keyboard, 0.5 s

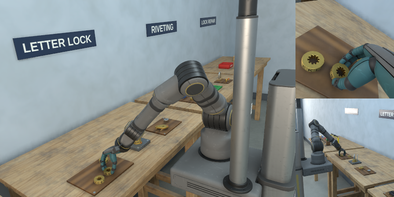R -202 573 838, -18 96 -21, -77 0 64, 33, tips 13 16 104, 20 61 106, 6 62 105. Base. Camera 595, -2 32 95, 100 7 0

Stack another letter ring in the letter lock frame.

> d5 r39 w10 e8 x15
